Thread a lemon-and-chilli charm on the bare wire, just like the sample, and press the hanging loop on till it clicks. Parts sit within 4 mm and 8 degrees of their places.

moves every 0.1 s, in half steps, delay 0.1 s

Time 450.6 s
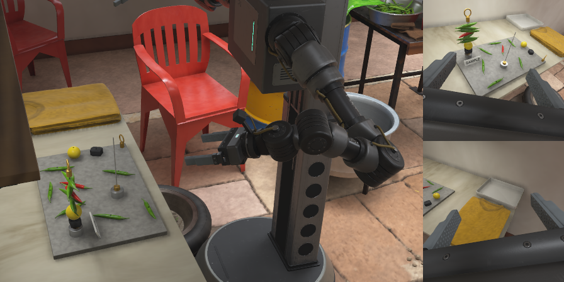C532 R404668775432528433427469561110e500683834 L492693554409530528531505595110e606700556

hold
B500500505
B500500518
R499500497 B500500535
L504500497 B500500549
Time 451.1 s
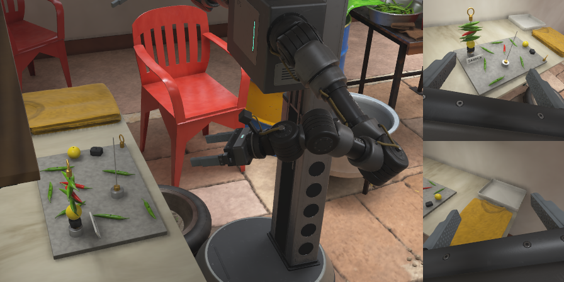C532 R401668769434528430425469558110e497683832 L497693552408530525528505596110e609700557

B500500560
R500498496 B500500566
B500500565
L500500500 B500500561
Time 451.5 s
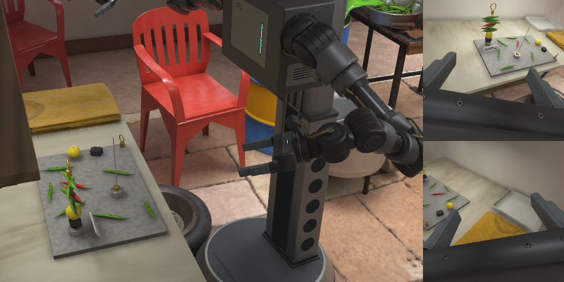C532 R389668738448528419415469543110e473683819 L524693542405530508509505599110e632700567

B500500551
R501500503 B500500538
B500500523
R500500504 L497500501
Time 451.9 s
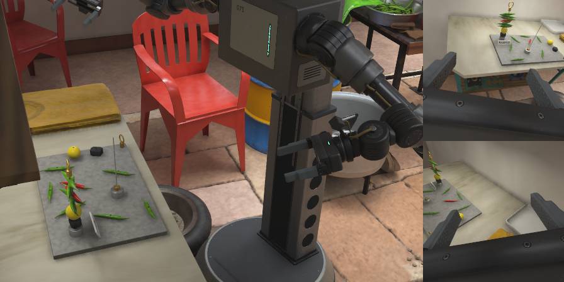C532 R384668713460528413410469531110e454683804 L545693539405530494495505600110e650700580

R499500506 L496500503 B500500501
B500500501
B500500504
R501500498 B500500506
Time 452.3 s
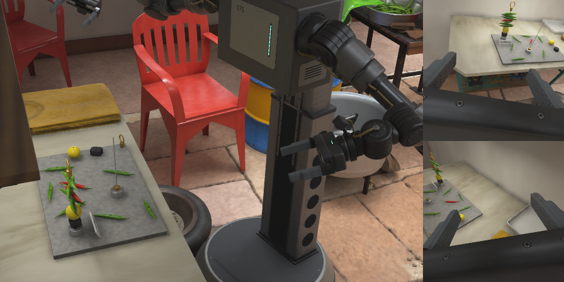C532 R384668712461528412410469530110e452683802 L546693539405530493494505600110e652701582

L501500498 B500500508
B500500510
B500500512
B500500512
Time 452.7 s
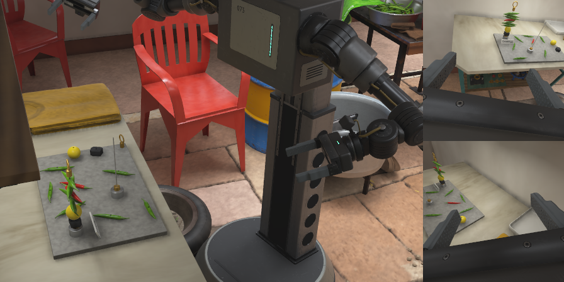C532 R384668708463528412409469528110e450683800 L550693538405530491492505600110e654700584

B500500513
B500500514
B500500516
B500500516
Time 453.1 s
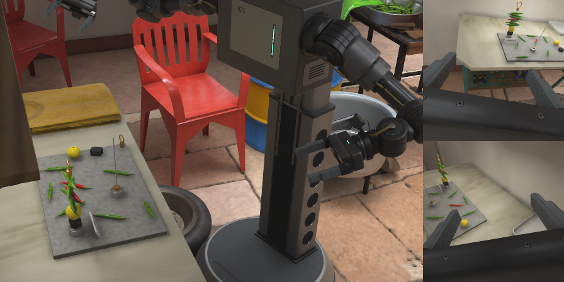C532 R383668700467528410408469524110e445683795 L557693538405530487488505599110e659700588

B500500517
B500500517
B500500517
B500500517
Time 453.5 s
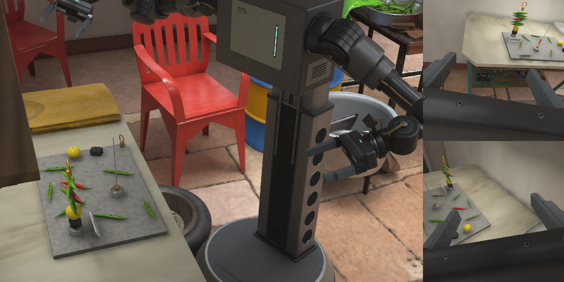C532 R383668691472528408407469519110e440683789 L565693538406530482482505598110e664700593

B500500517
B500500517
B500500517
B500500516
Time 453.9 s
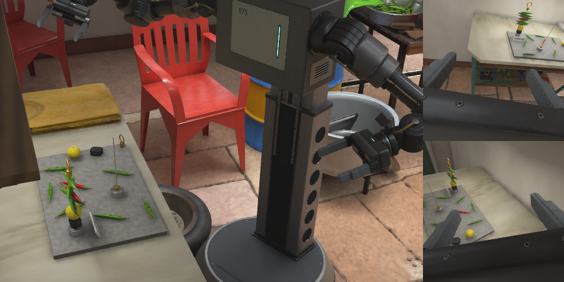C532 R383668681476528407406469514110e435683783 L573693539407530477477505597110e669700599

B500500516
B500500515
B500500513
B500500512
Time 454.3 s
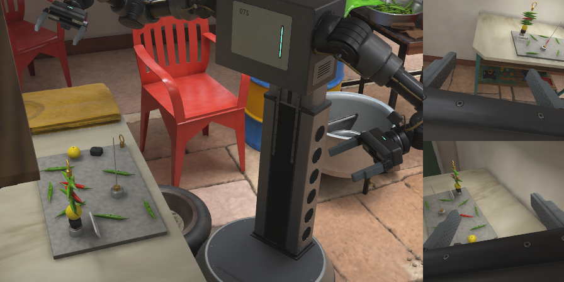C532 R383668673481528406406469510110e431683776 L580693539409530473473505596110e673700604

B500500511
B500500510
B500500508
B500500506
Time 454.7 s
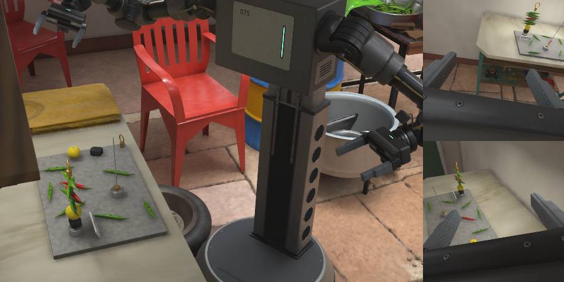C532 R384668668484528405405469507110e428683772 L584693540409530470470505595110e676700608

B500500505
B500500504
hold
hold
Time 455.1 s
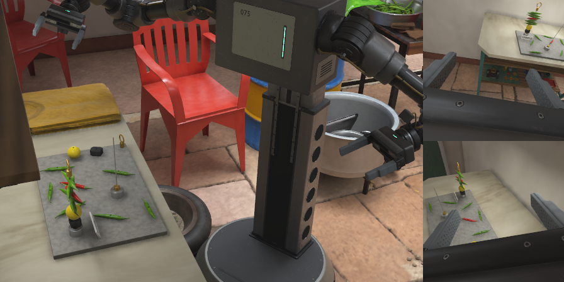C532 R384668665485528405405469505110e427683770 L587693540410530468468505595110e677700610

hold
B500500501
B500500502
B500500502
B500500503
B500500504
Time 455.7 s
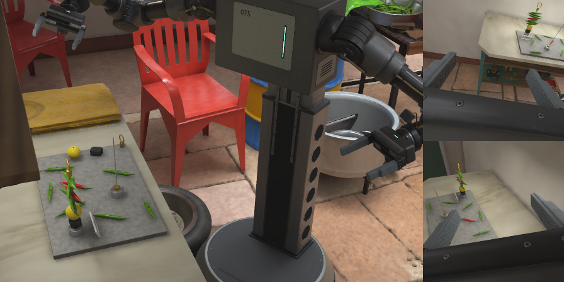C532 R385668664486528405405469505110e426683769 L587693540410530468468505595110e678700610

B500500504
B500500505
B500500505
B500500506
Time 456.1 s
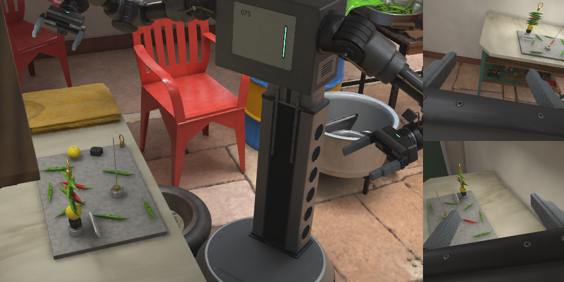C532 R385668662487528405405469504110e425683768 L589693541411530467467505594110e679700612

B500500506
B500500507
B500500507
B500500507
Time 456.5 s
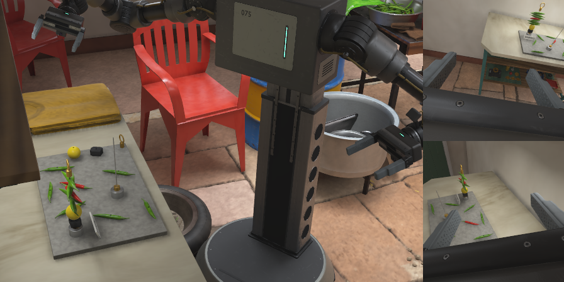C532 R385668659489528405405469502110e424683765 L592693541411530465465505594110e680700614

B500500507
B500500508
B500500508
B500500499
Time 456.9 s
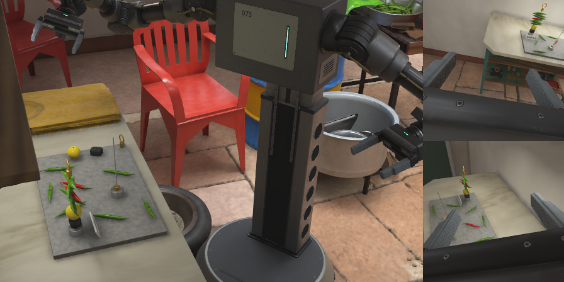C532 R386668655491528405405469500110e422683762 L595693542412530463463505593110e682700617

hold
hold
hold
hold
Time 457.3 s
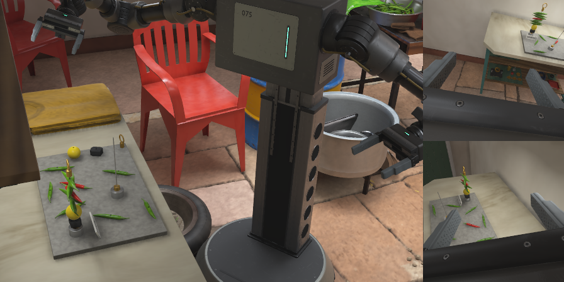C532 R386668655491528405405469500110e422683762 L596693542412530463463505593110e682700617

hold
hold
hold
hold
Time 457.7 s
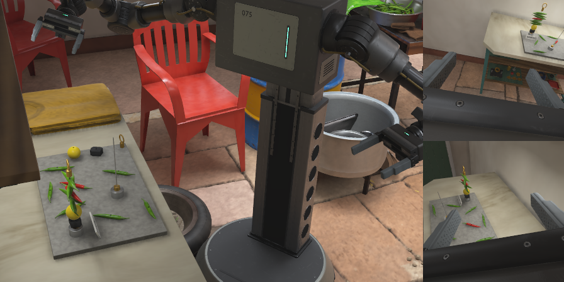C532 R386668655491528405405469500110e422683762 L595693542412530463463505593110e682700617

hold
hold
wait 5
B500500497
B500500493
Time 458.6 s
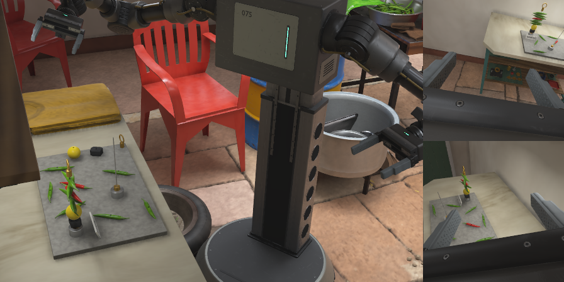C532 R386668655491528405405469500110e422683762 L595693542412530463463505593110e682700617

B500500491
B500500492
B500500502
R501510498e500508500 L502510501e499510502
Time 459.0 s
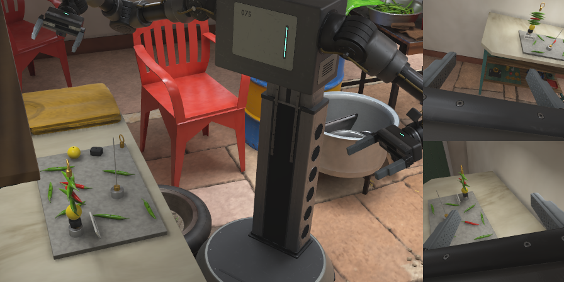C532 R385668659489528405405469502110e424683765 L592693541411530465465505594110e680700614

R503524495e498522499 L504526500e500526504
R501540498e500540500 L503542499e501540503
R498552504e503552499 L498550499e500548500
R498558504e504556500 L496554500e497550501
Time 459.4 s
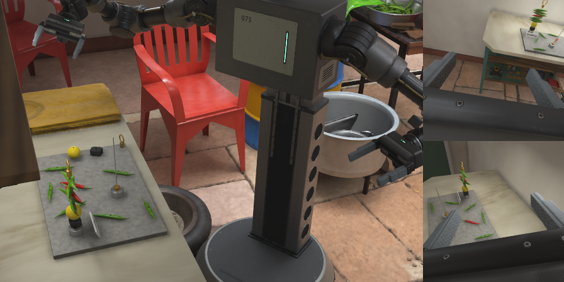C532 R386674657489528405405469501110e423688764 L594699542411530464464505593110e681705616

R499548502e502548501 L498548499e497546501
R500542500e500542500 L500544500e500542500
R500540500e500542500 L502542501e500542500
R500536500e498538499 L500536500e501540498
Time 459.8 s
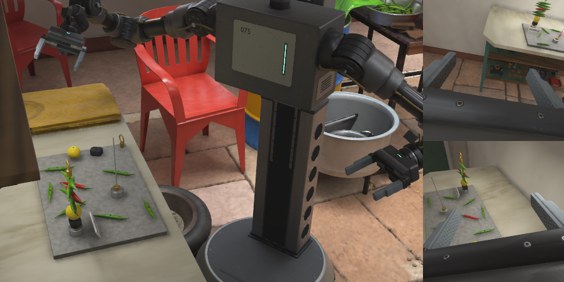C532 R386683657489528405405469501110e424698764 L593708542411530464464505593110e680715616

R500522500e496526500 L500522500e503530495
hold
hold
hold
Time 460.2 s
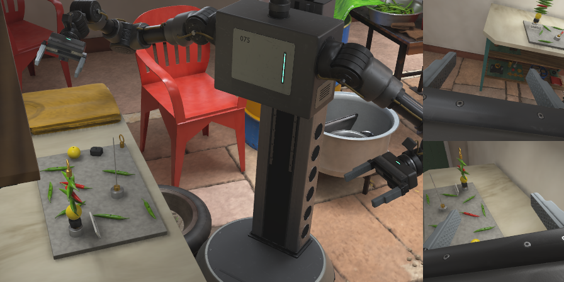C532 R386688657489528405405469501110e423704764 L593713542411530464464505593110e681721615

hold
hold
R511524496506502496460
R523550494511502492460 L500500500
R535574493518504487460
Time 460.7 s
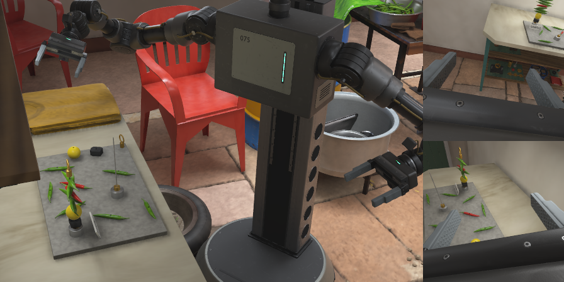C532 R386689657489530405405470501109e423704764 L593713542411530464464505593110e681721615

R545590491522504484465
R552602490524506483500
R554606491527508482500
R554606491527508482500
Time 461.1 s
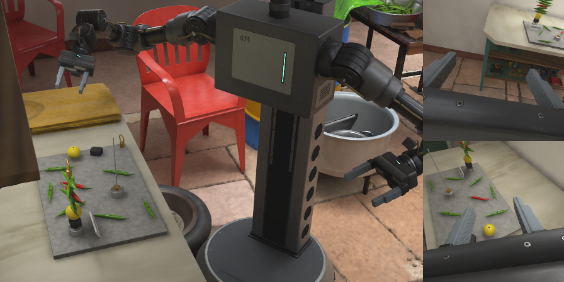C532 R394704655490542410402478501060e425707765 L593713542411530464464505593110e681721615

R554604491527508482500
R552606490526508484500
R546602489526510484500
R537594489525510486500
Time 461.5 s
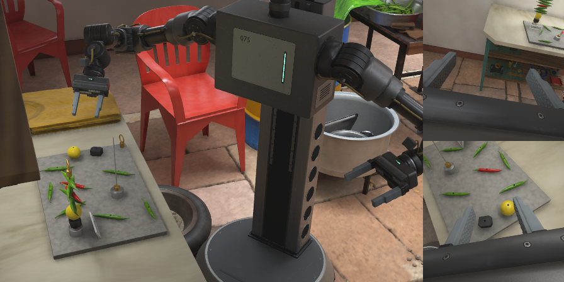C532 R404725653491559420401490504060e425707764 L593713542411530464464505593110e681720615

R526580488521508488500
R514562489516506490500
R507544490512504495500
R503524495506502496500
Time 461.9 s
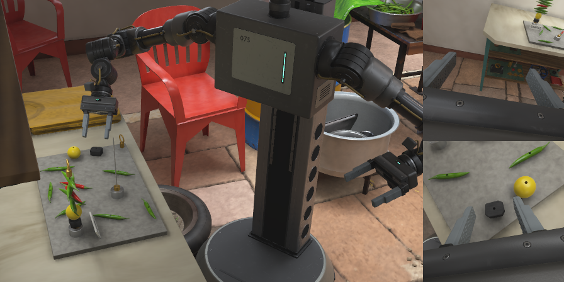C532 R411745651493572431400499510060e421708758 L593713542411530464464505593110e681721615

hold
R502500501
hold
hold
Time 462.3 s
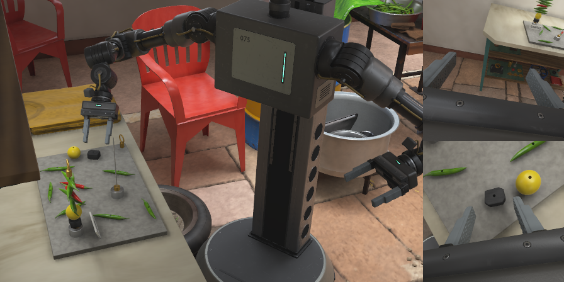C532 R412748650493574433401500510060e421709755 L593713542411530464464505593110e681721615

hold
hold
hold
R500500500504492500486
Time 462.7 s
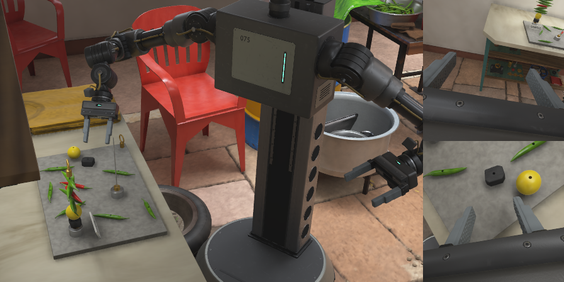C532 R412748650493574433401500510060e421709755 L593713542411530464464505593110e681721615

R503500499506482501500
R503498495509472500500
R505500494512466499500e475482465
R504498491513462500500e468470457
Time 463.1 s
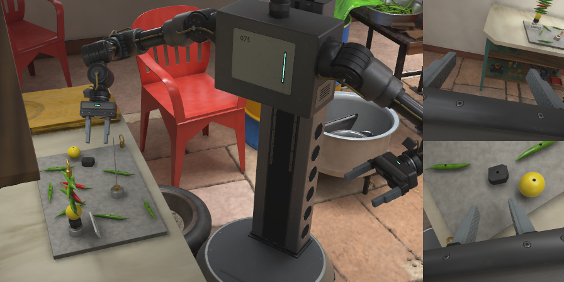C532 R412748650500577436400500499046e418707753 L593713542411530464464505593110e681721615

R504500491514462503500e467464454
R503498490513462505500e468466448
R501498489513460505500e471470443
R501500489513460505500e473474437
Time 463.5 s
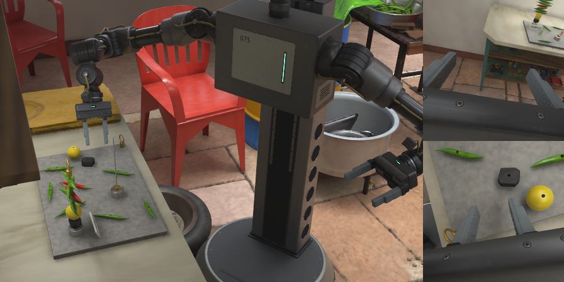C532 R413748648515583446404500473046e412701744 L593713542411530464464505593110e681721615

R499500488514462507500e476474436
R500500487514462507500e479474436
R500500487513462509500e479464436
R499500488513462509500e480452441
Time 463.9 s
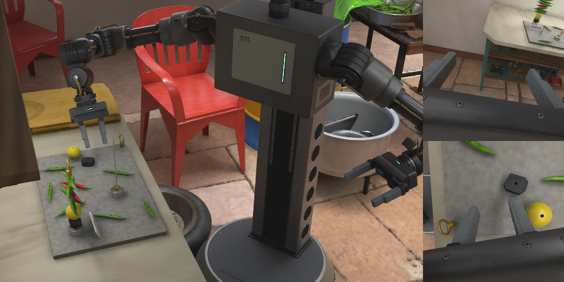C532 R413748645525588460415500447046e407696731 L593713542411530464464505593110e681721615

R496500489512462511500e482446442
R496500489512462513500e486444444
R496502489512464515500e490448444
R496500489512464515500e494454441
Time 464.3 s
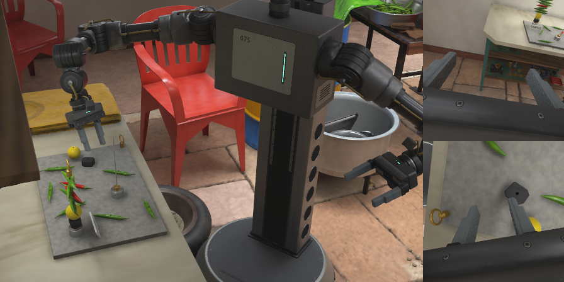C532 R413748643527592473430500429046e403686719 L593713542411530464464505593110e681721615

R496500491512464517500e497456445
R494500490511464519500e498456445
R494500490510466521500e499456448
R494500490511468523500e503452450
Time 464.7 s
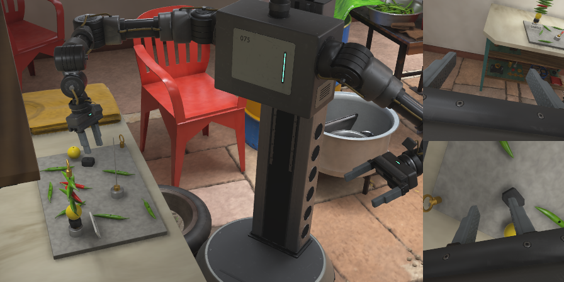C532 R412748641520597489454499411046e402676708 L593713542411530464464505593110e681721615

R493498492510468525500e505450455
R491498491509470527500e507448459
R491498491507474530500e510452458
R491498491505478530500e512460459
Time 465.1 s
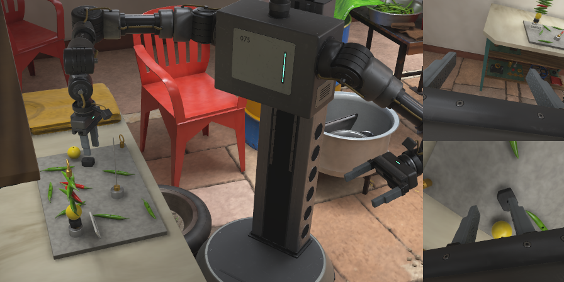C532 R410748639505600498475500403046e404666698 L593713542411530464464505593110e681721615

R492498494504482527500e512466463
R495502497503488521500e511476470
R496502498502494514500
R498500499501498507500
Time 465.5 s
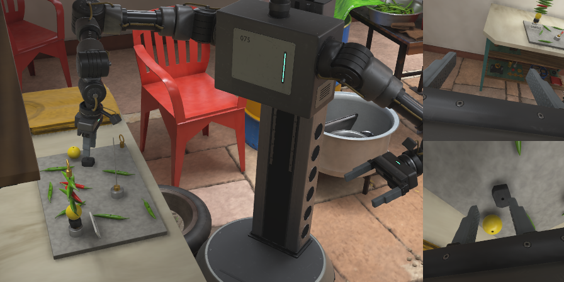C532 R408748638486599501487500401046e406659691 L594713542411530464464505593110e681721615

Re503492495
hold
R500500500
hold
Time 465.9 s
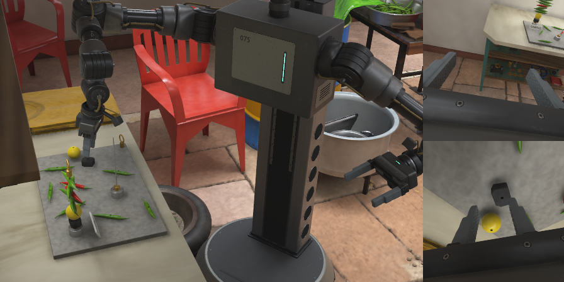C532 R408748637483598502488500401046e406657690 L593713542411530464464505593110e681720615

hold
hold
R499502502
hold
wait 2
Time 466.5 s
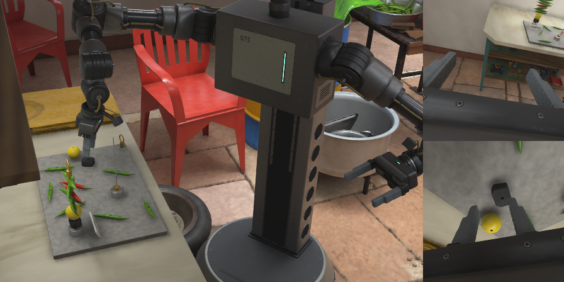C532 R408748638483598502488500401046e406658690 L593713542411530464464505593110e681720615

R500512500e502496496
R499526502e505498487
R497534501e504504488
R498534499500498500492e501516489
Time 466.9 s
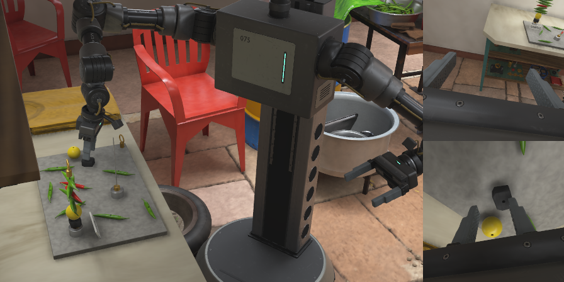C532 R408751638483598502488500401046e406657689 L594713542411530464464505593110e681721615

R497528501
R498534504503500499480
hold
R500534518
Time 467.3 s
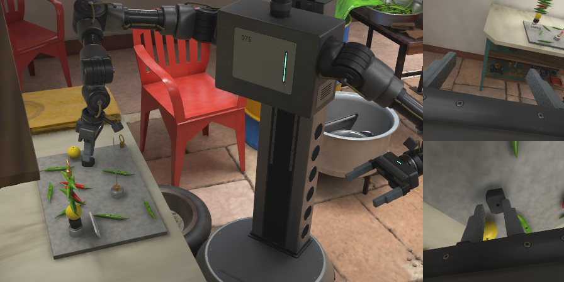C532 R407752635481598498489496401025e406658689 L594713542411530464464505593110e681720615

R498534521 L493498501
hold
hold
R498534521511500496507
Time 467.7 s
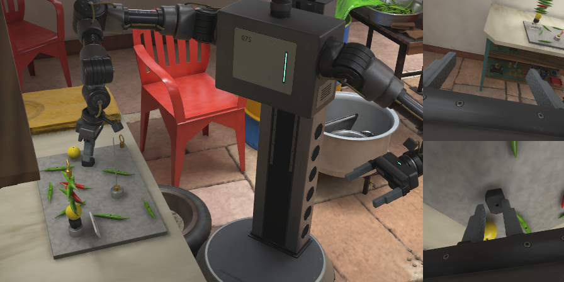C532 R407752635481598497489495401026e406658689 L594713542411530464464505593110e681721615

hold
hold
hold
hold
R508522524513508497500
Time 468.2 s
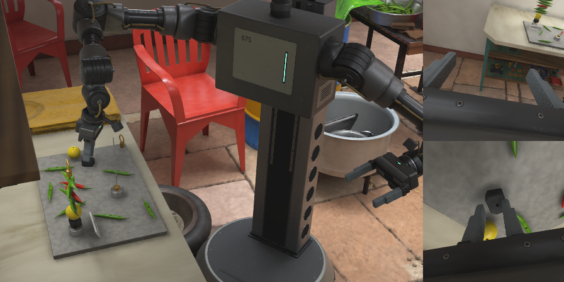C532 R407753635481598497489495401026e406658690 L594713542411530464464505593110e681721615

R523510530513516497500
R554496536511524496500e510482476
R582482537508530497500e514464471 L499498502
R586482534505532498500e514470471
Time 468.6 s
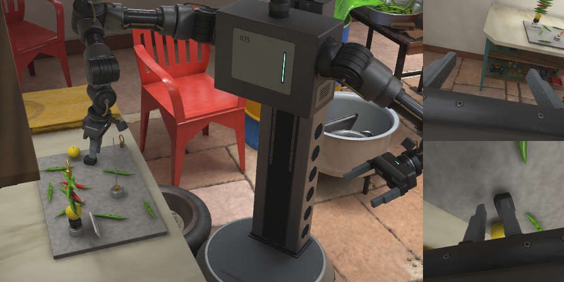C532 R412752639482598502478498402024e407657688 L593713542411530465464505593110e681721615

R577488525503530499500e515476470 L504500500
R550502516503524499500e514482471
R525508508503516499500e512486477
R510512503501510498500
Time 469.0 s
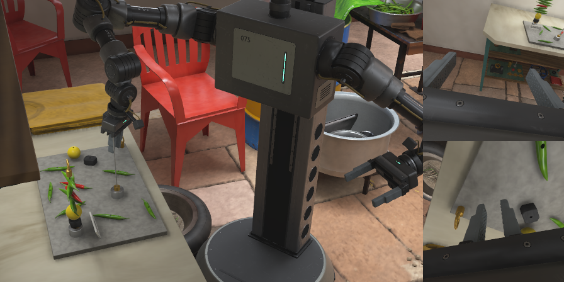C532 R427750644483598509458501409023e410651682 L594713542411530464464505593110e681721615

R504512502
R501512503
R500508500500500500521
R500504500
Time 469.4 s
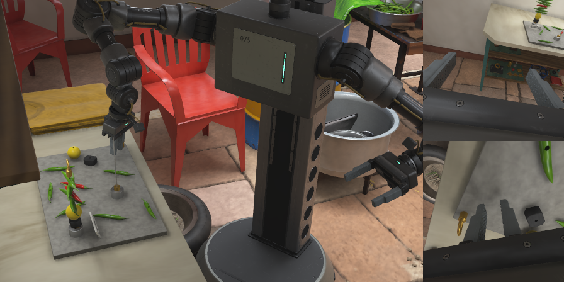C532 R428752645484598509455501411023e410652680 L594713542411530464464505593110e681721615

hold
hold
hold
hold
